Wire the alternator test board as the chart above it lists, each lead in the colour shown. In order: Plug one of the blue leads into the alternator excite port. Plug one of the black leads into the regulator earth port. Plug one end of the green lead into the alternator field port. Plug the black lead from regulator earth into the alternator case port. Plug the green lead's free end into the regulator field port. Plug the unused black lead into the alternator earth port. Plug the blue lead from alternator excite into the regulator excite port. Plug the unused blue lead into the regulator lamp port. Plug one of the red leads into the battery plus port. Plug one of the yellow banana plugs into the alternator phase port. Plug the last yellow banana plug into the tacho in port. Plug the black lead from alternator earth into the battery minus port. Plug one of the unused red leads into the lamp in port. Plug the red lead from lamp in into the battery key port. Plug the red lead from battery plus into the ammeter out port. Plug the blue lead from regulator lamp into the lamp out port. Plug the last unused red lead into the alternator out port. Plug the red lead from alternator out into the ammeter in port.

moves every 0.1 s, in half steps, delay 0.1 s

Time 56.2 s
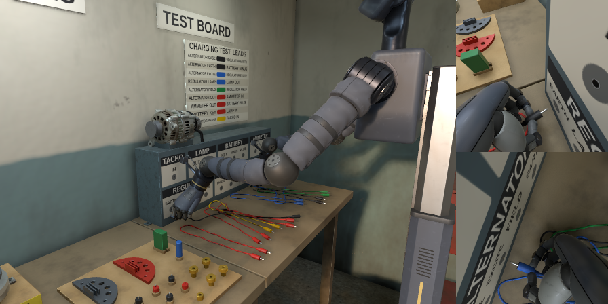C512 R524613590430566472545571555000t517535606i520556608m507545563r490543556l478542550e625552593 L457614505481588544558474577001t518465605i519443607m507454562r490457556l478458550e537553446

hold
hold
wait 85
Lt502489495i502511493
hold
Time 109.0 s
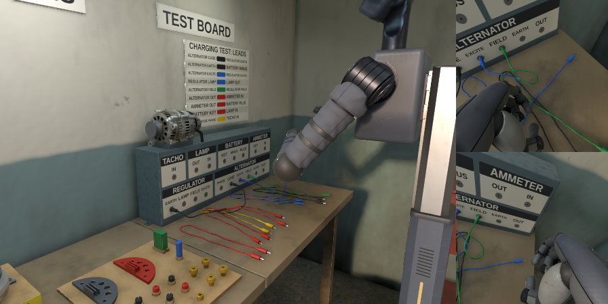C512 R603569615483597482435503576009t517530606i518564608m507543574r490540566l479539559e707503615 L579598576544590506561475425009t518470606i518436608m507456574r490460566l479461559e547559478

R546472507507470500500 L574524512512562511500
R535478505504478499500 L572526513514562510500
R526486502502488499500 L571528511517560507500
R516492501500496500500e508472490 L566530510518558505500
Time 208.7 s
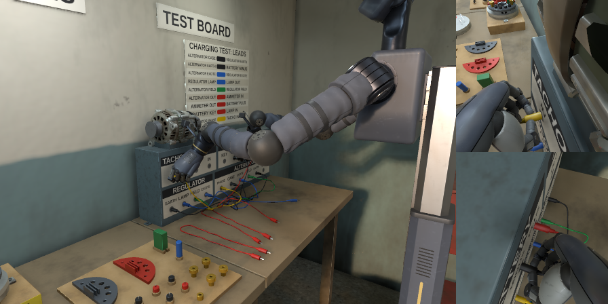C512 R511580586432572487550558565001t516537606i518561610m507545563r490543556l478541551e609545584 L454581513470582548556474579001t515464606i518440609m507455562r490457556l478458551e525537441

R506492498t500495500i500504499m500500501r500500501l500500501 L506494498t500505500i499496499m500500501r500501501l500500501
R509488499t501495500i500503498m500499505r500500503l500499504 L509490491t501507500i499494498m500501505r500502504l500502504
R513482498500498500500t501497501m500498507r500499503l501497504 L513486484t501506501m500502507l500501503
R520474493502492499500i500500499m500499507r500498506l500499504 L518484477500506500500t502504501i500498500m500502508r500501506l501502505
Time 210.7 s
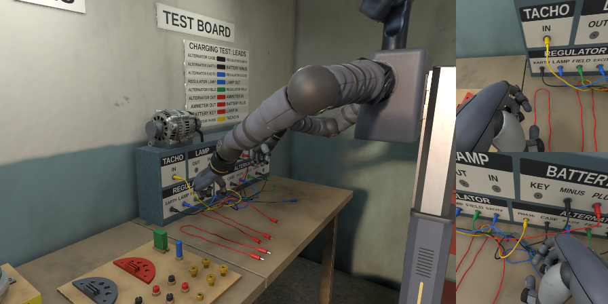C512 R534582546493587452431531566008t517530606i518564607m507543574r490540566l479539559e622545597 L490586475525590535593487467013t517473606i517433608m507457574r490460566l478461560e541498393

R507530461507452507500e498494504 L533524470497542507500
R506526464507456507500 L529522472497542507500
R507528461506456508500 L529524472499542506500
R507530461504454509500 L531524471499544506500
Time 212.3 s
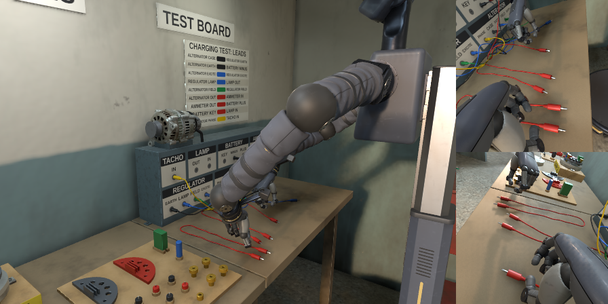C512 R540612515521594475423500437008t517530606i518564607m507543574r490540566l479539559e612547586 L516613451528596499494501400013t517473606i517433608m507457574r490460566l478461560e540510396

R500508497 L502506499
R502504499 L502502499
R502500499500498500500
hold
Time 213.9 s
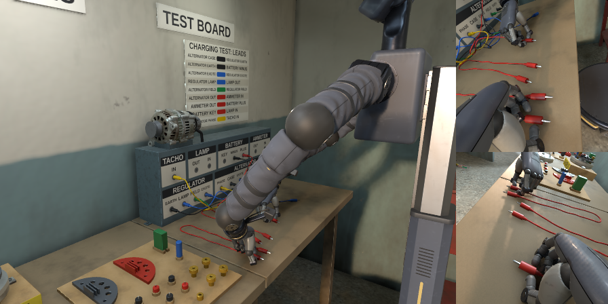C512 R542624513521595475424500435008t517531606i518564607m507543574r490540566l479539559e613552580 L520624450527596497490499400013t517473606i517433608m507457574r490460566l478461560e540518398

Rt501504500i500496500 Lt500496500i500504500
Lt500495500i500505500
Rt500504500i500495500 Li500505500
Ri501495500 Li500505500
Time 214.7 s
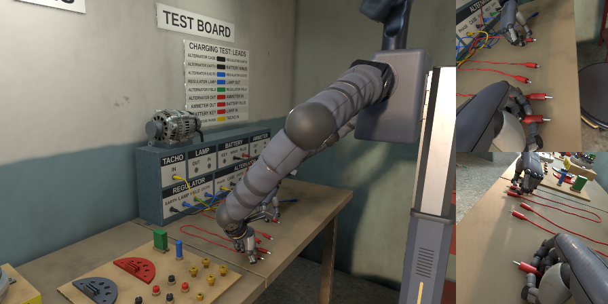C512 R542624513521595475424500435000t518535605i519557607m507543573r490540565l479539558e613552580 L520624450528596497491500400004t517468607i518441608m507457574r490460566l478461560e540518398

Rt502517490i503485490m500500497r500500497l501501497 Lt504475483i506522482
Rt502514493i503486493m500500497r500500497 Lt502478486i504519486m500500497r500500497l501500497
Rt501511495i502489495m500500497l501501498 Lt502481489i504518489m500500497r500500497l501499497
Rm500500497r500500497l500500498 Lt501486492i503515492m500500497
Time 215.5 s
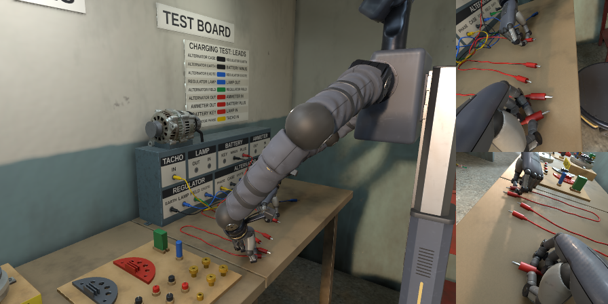C512 R542624513521595475424500435000t518536606i519558608m507543565r490541558l479540552e613552580 L520624450528596497491500400000t518465606i519443608m507457567r490460559l479460553e540518398

R500486500 L498486501i502512493m500500497r500499498l500499498
R500480500e495486513 L498480501
R501476502t502511494m500501499r499501499 L501476502
R503474500 L501472502m500498499r500498499l500499500
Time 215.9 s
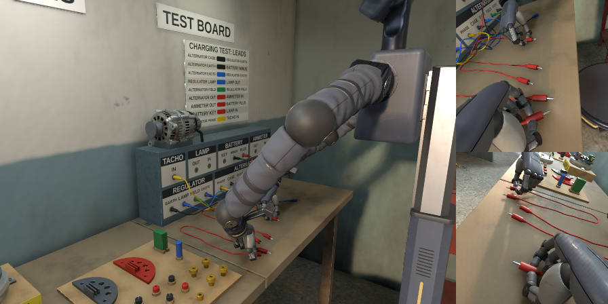C512 R542621513521595475424500435000t518536606i519558608m507544564r490541557l478541551e613550583 L520621450527596497490500400000t518465606i519443608m507457563r490459557l478459551e540514397

R501474502 L500472500
R500482500 L500484500
L502494499
hold
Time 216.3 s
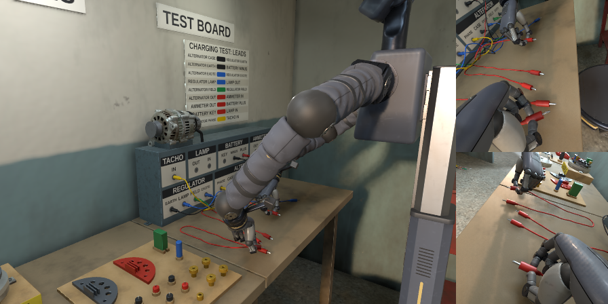C512 R542616513521595475424500435000t518536606i519558608m507545563r490542556l478541551e612549584 L520617450527596497491500400001t518465606i519443608m507455563r490458556l478459551e540511396

hold
R501496504502504499500 L500496503500496500500
R501490509500510497500 L499490508497490500500
R501482516502520496500 L498482514494482499500
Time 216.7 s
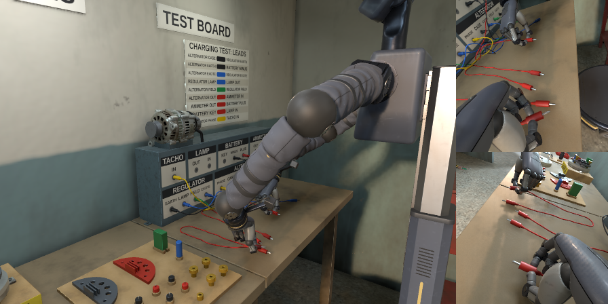C512 R542616513521595476423501437000t518536606i519558608m507545563r490542556l478541551e613548586 L520616451528596497493499400001t518465606i519443608m507455563r490458556l478459551e540510395

R504474524504530495500 L495474521494474499500
R507466534501542492500 L492466530492462499500
R509462545502552489500t502512493i503487492r500501500 L493460539491454497500
R511458554502554489500t502515491i503484490 L493460546489452495500
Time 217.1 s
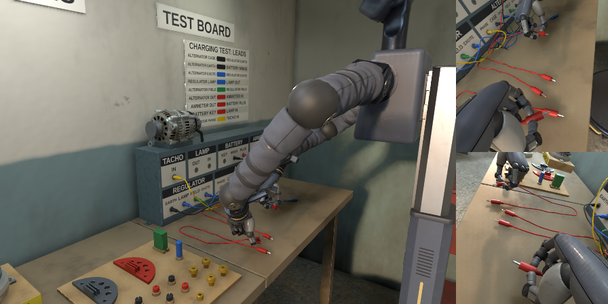C512 R543610519519594472409506458000t518536606i518558608m507545563r490542556l478541551e618546593 L518610456529596498516494401001t518465606i519443608m507455563r490458556l478459551e541504394

R512460555502552489500t502518489i504482488 L493460549491454494500
R512462555500550490500t503520487i505480486 L491462550491456494500
R513466554499546491500t503522485i505478484 L492464552493458493500
R513468554498544490500i505479484 L492466552495458493500
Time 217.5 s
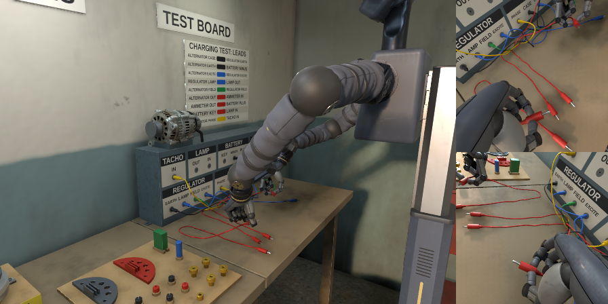C512 R545601531514593467401513495000t518536605i519557607m507545563r490542556l478541551e627547600 L517602466533594502546486412001t518465606i519443608m507455563r490458556l478459551e541500393

R513468557498546490500 L492468552494458492500
R514468559498548490500t502518489i504482488m500500499r500501499l500501499e528492522 L492470555494456492500
R513470561498550490500t501514492i503486491m500501498r500501498 L490468558494454492500
R515468570495554489500t501510494i502489493 L489468564493450490500
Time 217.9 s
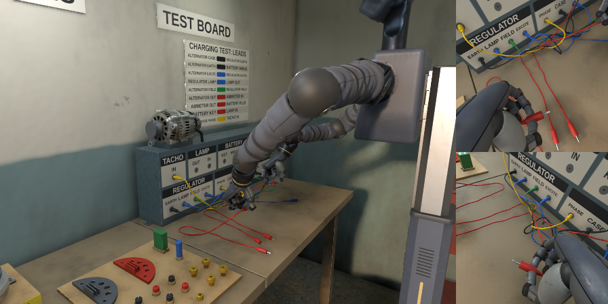C512 R548594543508592461406520529000t518536605i519557607m507545562r490543556l478542550e633546604 L515595478537593509570479431001t518465606i519443608m507455563r490458556l478459551e540503395

R517466576492560489500 L485466574495444489500t502486492i503514490
R516466582490562490500m500499501r500500501l500500501 L486466578496442488500t502484490i503516488e475550534
R517468583491562491500 L486468578498442487500t502481489i504518487
R517470583490562492500e529490517 L486470578498442487500t503479487i505520485
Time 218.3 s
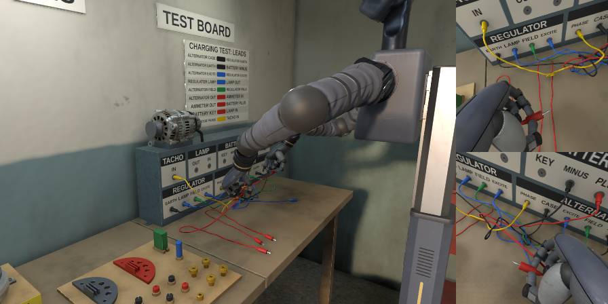C512 R551587559496589454429529564001t518536605i518557607m507545562r490543555l478542550e641545608 L513588494538590521589471464001t518465605i519444607m507455563r490458556l478459551e535514402

R514472583488562494500e526488516 L486472578500442486500t503477485i505522483
R512474584488562494500 L484476579501442487500t503476483i506523482
R513478586488564494500 L483480580502442486500
R511480585488564496500 L483482580504442488500
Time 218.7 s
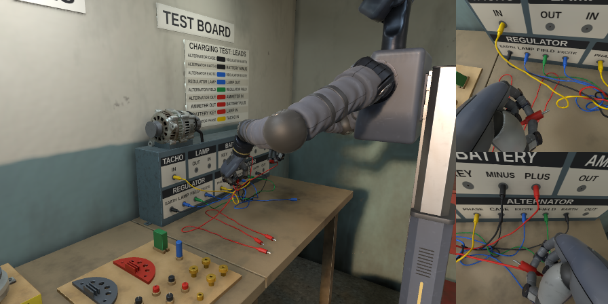C512 R553581577478585453467538586000t518536605i519557607m507545562r490543556l478542551e646544611 L509582512535586537592461504000t519464605i519444607m507455563r490458556l478459551e529527417

R507484588487562499500t502512494i503487492 L480484580505442489500
R505486587488562501500t501515492i503485490 L478490581506442488500
R500490588487562502500t501518490i504483488e505496504 L476496580508444490500
R493498585488562504500t501521488i504481486e498498501 L472502578509444491500
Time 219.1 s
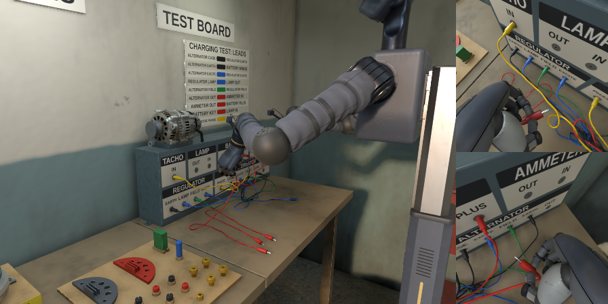C512 R553578596457581460509547588000t519536605i519557607m507545562r490543556l478542551e648544611 L504579530523581553579452539000t519464605i519443607m507455563r490458556l478459551e526537437

R487504582489560505500t502523486i505479484e491502497 L468506573509446491500
R482510569492552506500t503525483i506477481 L467512562510452493500
R478514556493544505500 L471518549507460495500t502478485i505522483r499499499l500499499
R479518539495532503500t502524483 L475518534506470498500
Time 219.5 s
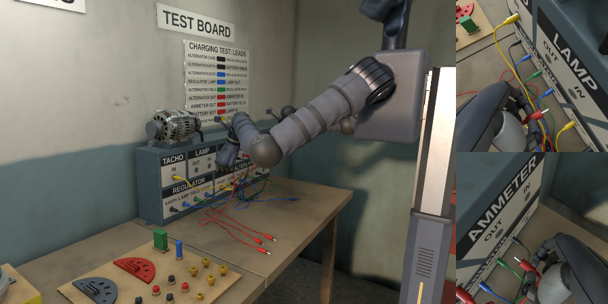C512 R549579613441577475541555573000t520536605i519557607m507545562r490543556l478542551e645545610 L496581545505577564557445561000t519464605i519443607m507455563r490457556l478459551e527543454

R481516528498522504500 L480516524504480499500
R487512516500512503500 L486512515503490500500t501482489i504519487m500500499r500499499e500498517
R492506510 L491506509502496499500t500486492i503515490m500499498r500499498l500500499
L497504502t500491495i502512493r500499499
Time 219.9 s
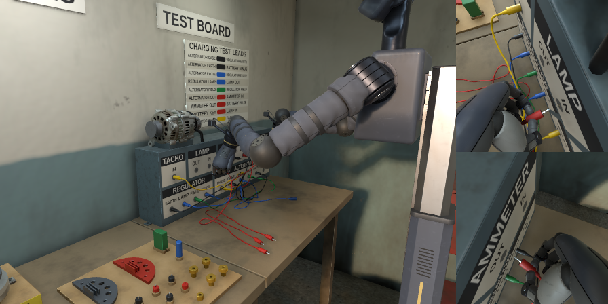C512 R545582618436575483550557565000t520537605i519557607m507545562r490543556l478542551e642545608 L492584550497575566548443567000t518464605i519443607m507455562r490456555l478458550e527543459

L501500502500500500500m499500500
Lm500501501r500500501l501500501
hold
R500500500 L500500500
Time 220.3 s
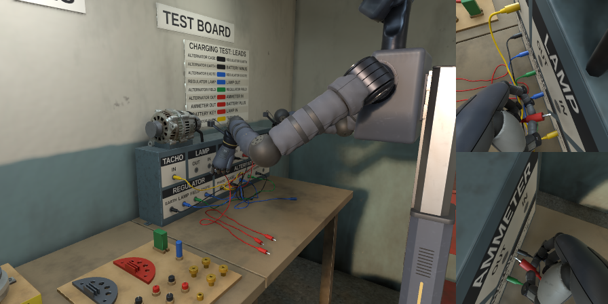C512 R545583619436575483550557565000t520537605i519557607m507545562r490543556l478542551e642545608 L492584550498575566547443567001t517465606i523444607m506455562r490456555l478458550e527543459

hold
Lt503489494m500500501
hold
hold
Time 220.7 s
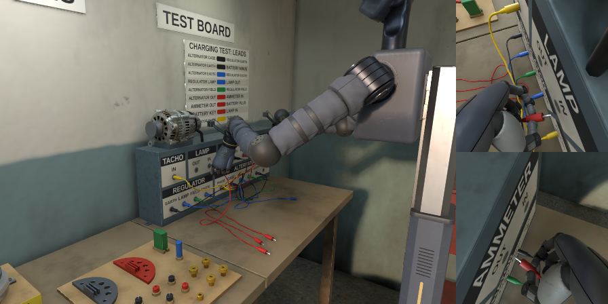C512 R545583619436575483550557565000t520537605i519557607m507545562r490543556l478542551e642545608 L491584550498575566548443567001t517465606i523444607m507455562r490456555l478458550e527543459

R500500500500498500500 L500498500499496498500
R498500501500494500500 L500498500497492495500
R496502501499492498500t501523485 L500498500495488493500
R494502502499492498500i505477482 L500498500493486493500
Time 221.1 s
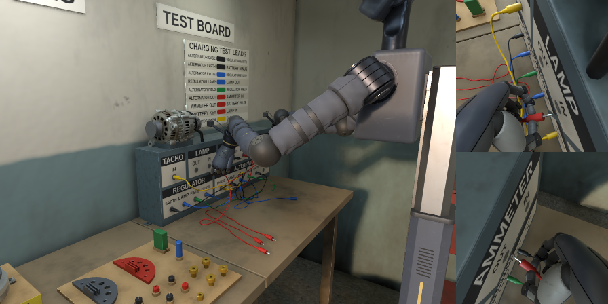C512 R544583618437575481548557567000t520537605i519557607m507545562r490543556l478542551e641545608 L491584550497576565543443570001t517465606i523444607m507455563r490456555l478458550e527543461

R492500503500494500500 L498498501493486493500
R493500505500496500500t501519488i505480485m500501499r500501499l500500499 L496500501494486492500
R493500505t500515491i503483488m500501498r500501498 L496500501495488493500
R493500505500498500500t500510495i503487492 L497498502497490495500t504488494r500501500
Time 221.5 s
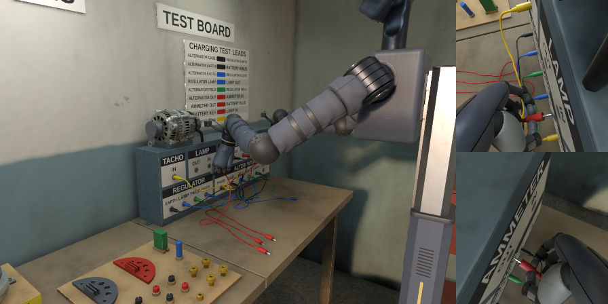C512 R543583619438576479546557568000t519537605i519557607m507546562r490544555l477542550e640545608 L491584550495579561533444576001t517465606i523444607m507455563r490456555l478458550e527542466

R496498505t499510495i502488492m500499500 L498498501498494497500
R497496507501500502500m500499501r500500501l501500501
R501494509501502502500
R502492510502504503500
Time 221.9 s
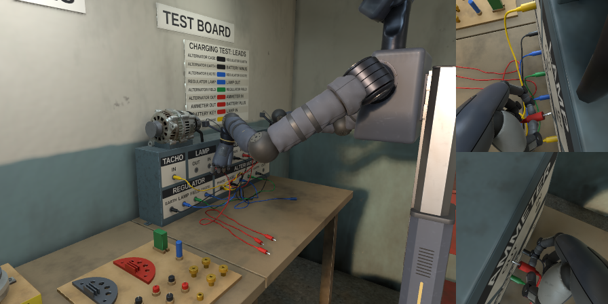C512 R542583620438575478545557569000t517536606i525556607m507545561r490544555l478542550e639544608 L490584550494580559529444578001t519465606i523444607m507455563r490457555l478458550e527542467

R504490512t503511494m500500501
R504490512502502503500t504512493i496489492r500499500
R498492511503504505500t504515491i496486490l500499500
R491494509505504507500t505518489i500483487
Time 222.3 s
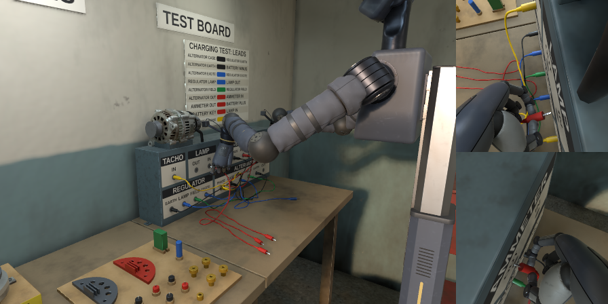C512 R542581622435574481545557568001t516535606i520557608m507545562r490543556l478542551e640544609 L490584550494580559529444578001t519465606i523444607m507455563r490457555l478458550e527542467

R485496510t505522487i504481485
R485496513501502502500t505524484i505479483
R485498513t504526482i506477481
R488500511
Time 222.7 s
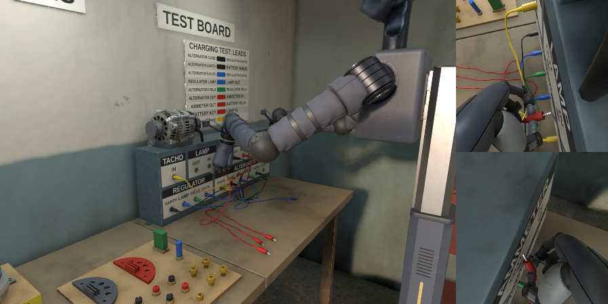C512 R540580624433573484546557568000t519536606i519557607m507545562r490543556l478542550e638544608 L490584550494580559529444578001t519465606i523444607m507455563r490457555l478458550e527542467

R493500505t503525483
hold
Lt504488493
hold
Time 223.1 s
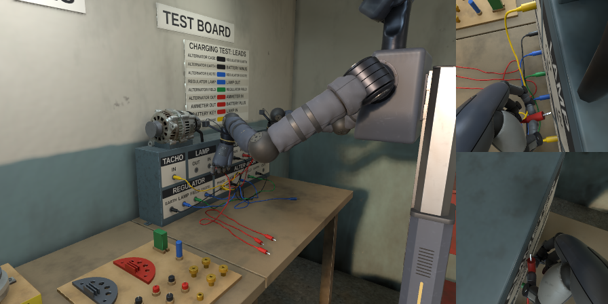C512 R538580625433573484546557568000t518536605i519557607m507545562r490543556l478542550e638544608 L490584550494580559529444578001t519465606i523444607m507455563r490457555l478458550e527542467

hold
hold
hold
hold
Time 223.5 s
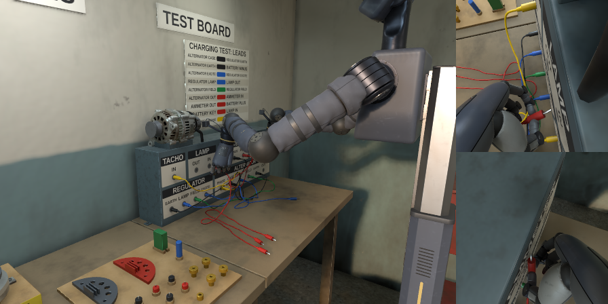C512 R538580625433573484546557568000t518536605i519557607m507545562r490543556l478542550e638544608 L490584550494580559529444578001t521465606i523444607m507455563r490457555l478458550e527542467

hold
hold
hold
L501500502
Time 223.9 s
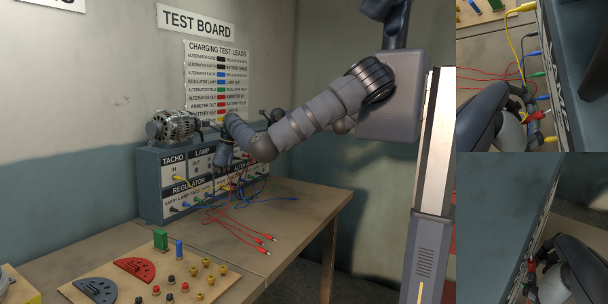C512 R538580625433573484546557568000t518536605i519557607m507545562r490543556l478542550e638544608 L490584550494580559529444578001t521465606i523444607m507455563r490457555l478458550e527542467

L502498503
L505498507
L503498508
L503498508
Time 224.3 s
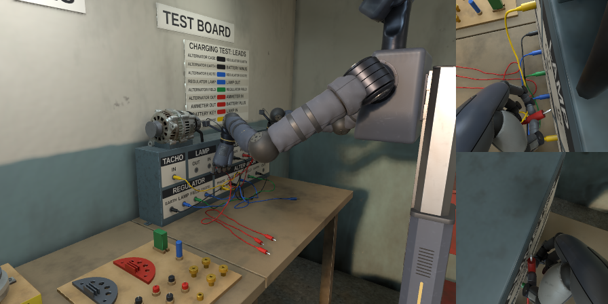C512 R538580625433573484546557568000t518536605i519557607m507545562r490543556l478542550e638544608 L491584550494580559529444578001t521465606i523444607m507455563r490457555l478458550e527542468

L503498505
hold
L500500500
hold
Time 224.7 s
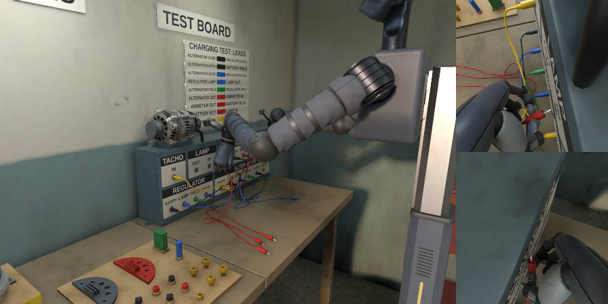C512 R538580625433573484546557568000t518536605i519557607m507545562r490543556l478542550e638544608 L491583551494580559529444578001t521465606i523444607m507455563r490457555l478458550e527542468

hold
hold
hold
hold
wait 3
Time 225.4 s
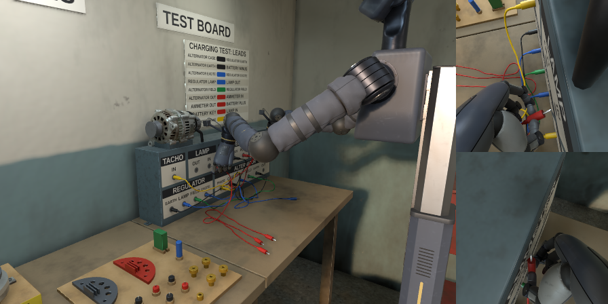C512 R538580625433573484546557568000t518536605i519557607m507545562r490543556l478542550e638544608 L491583551494580559529444578001t521465606i523444607m507455563r490457555l478458550e527542468

hold
hold
hold
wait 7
Rt505522486i506478483
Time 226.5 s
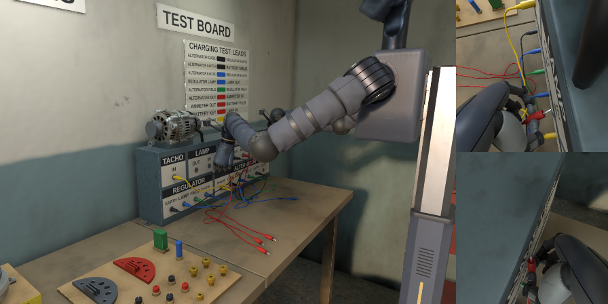C512 R538580625433573484546557568000t518536605i519557607m507545562r490543556l478542550e638544608 L491583551494580559529444578001t521465606i523444607m507455563r490457555l478458550e527542468

Rt504518489i505481486m500501499r499501499l500501499
Rt503515492i504485489m500501498
Rt502515492m500500499
Rt502518490i504483487m500500501l501500501
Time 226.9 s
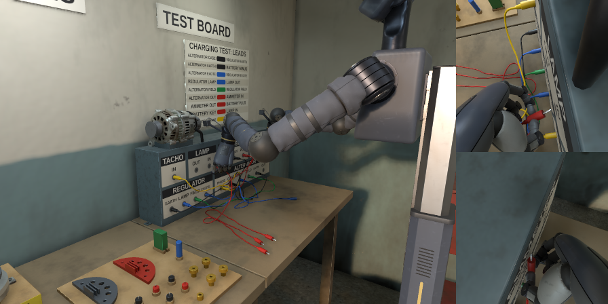C512 R538580625433573484546557568001t520536606i518557608m507546561r489544555l477543550e638544608 L491583551494580559529444578001t521465606i523444607m507455563r490457555l478458550e527542468

Rt502520488i505481485r500500501
Rt502523486i505479483m500500501
Rt503525483i506477480
hold
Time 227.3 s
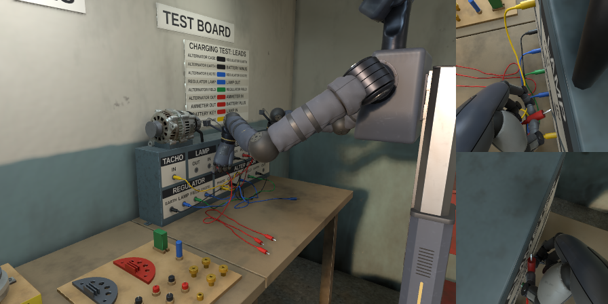C512 R538580625433573484546557568000t519536605i519557607m507546562r490544556l478542551e638544608 L491583551494580559529444578001t521465606i523444607m507455563r490457555l478458550e527542468

Rt503522486i506478483
Rt502518489i505481486
Rt502521487i505480484
Rt503523485i506478482
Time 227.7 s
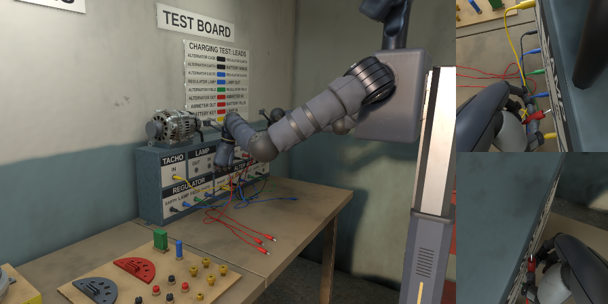C512 R538580625433573484546557568000t520536606i519557607m507546562r490544556l478542551e638544608 L491583551494580559529444578001t521465606i523444607m507455563r490457555l478458550e527542468

Rt503524484i506477481
Rt502521487i505479484
Rt501517490i504482487r500500499
Rt501518490i504482486
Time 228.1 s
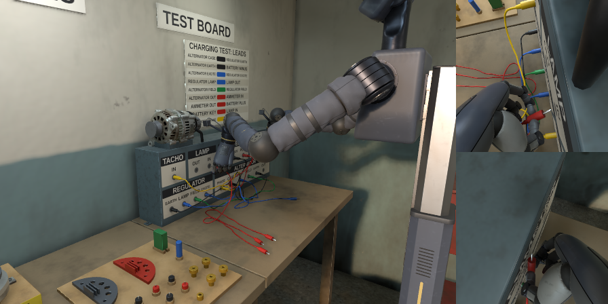C512 R538580625433573484546557568000t520536606i519557607m507546562r490544556l478542551e638544608 L491583551494580559529444578001t521465606i523444607m507455563r490457555l478458550e527542468

Rt502521487i505480484
Rt502523485i505478481
Rt503524484i506477480
hold
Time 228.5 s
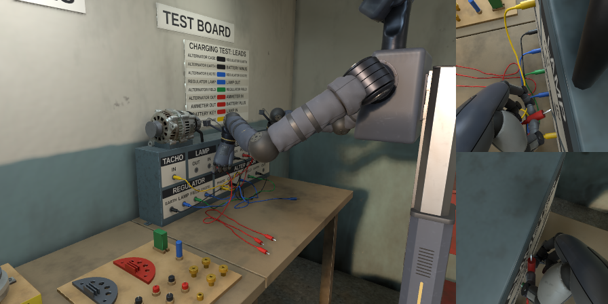C512 R538580625433573484546557568000t520536605i519557607m507546562r490544555l478542551e638544608 L491584551494580559529444578001t521465606i523444607m507455563r490457555l478458550e527542468

Ri506477481
Rt502520489i505480485m500500499l500500499
Rt501515492i504484488m500501498r500501498 L498500501
Rt500511495i503487491 L496500505
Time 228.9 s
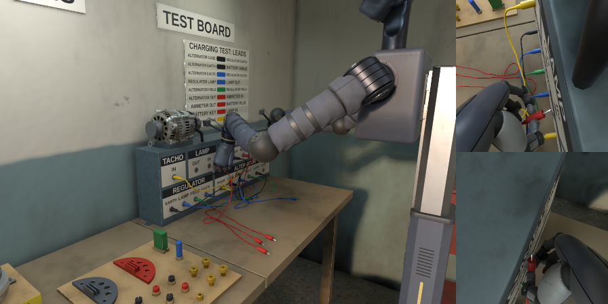C512 R538580625433573484546557568000t520536606i519557607m507546561r490544555l478542550e638544608 L491584551494580559529444578001t521465606i523444607m507455563r490457555l478458550e527542468

Rt500510495i503488492m500499500r500500499 L496500505
Rm500499501r500500501 L495500503
L497500502
L497498502
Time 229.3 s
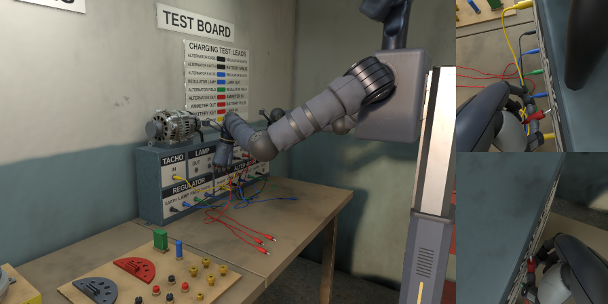C512 R538580625433573484546557568001t519535606i518557608m507545561r490544555l478542550e638544608 L490584552494580559529444578001t521465606i523444607m507455563r490457555l478458550e527542469

L496498501501502502500
Rm500500501r500499500l501500501 L493498500502504503500
L493496497503504505500
L494494495505506507500
